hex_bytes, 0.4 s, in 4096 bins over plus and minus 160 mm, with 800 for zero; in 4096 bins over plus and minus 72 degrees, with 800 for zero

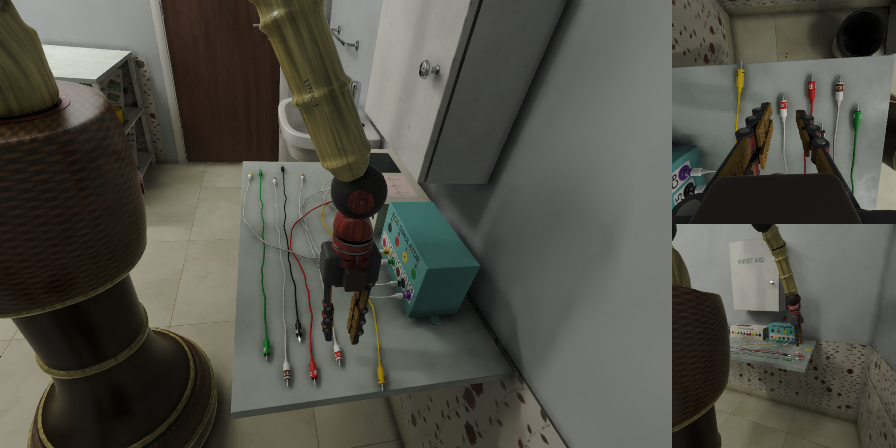R 69 526 383, 3 99 -14, -98 0 -18, 34. Base. Camera 604, 7 60 80, 99 -11 0

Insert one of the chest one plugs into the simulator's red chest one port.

7CC7FA8917FF7FD806DBB800800800
